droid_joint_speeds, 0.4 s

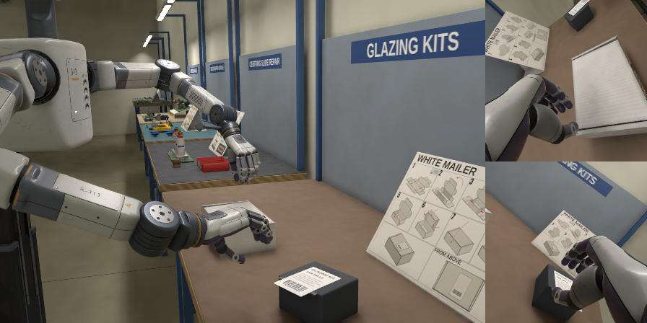R joints 10 72 -37 90 5 23 58, 551 -377 145, 52 35 -78, 66 43 62, 41, tips 16 20 124, 21 75 125, 4 77 125, -12 76 121, -27 78 109. L joints 92 52 -117 100 100 -26 -19, 549 176 162, 2 -4 -100, -54 84 -5, 23, tips 15 -27 125, 21 -65 126, 4 -66 126, -12 -66 122, -27 -68 110. Torso joints 848. Base. Camera 522 -1240 480, 2 98 -18, 100 -3 -3

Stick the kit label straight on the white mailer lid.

[0.32, -0.51, -0.02, -1.30, -0.14, 1.21, -0.09, 0.66, 0.000, 0.004, 0.001, 0.000, -0.013, 0.000, 0.000, -0.011, 0.000, 0.000, -0.012, 0.000, 0.000, -0.010, 0.000, 0.06, 0.07, -0.09, 0.11, -0.17, 0.06, 0.21, 0.96, 0.000, -0.019, 0.000, 0.000, 0.021, 0.000, 0.000, 0.016, 0.000, 0.000, 0.016, 0.000, 0.000, 0.016, 0.000, 0.007, 0.000, 0.000, 0.000]
